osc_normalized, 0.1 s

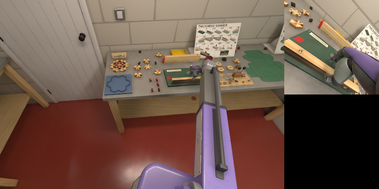R 866 69 81, -1 -1 -100, 93 37 -1, 37, tips 15 22 122, 24 73 123, 6 74 123, -8 31 78, -18 32 70. Base. Camera 27 196 829, 57 20 -80, 33 -94 0

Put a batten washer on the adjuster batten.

[-0.001, 0.001, 0.065, 0.000, 0.000, 0.000, 0.21, 0.000, 0.000, 0.000, 0.000, 0.000, 0.000, 0.000, 0.000, 0.000, 0.000, 0.000, 0.000, 0.000, 0.000, 0.000, 0.000, 0.000, 0.000]
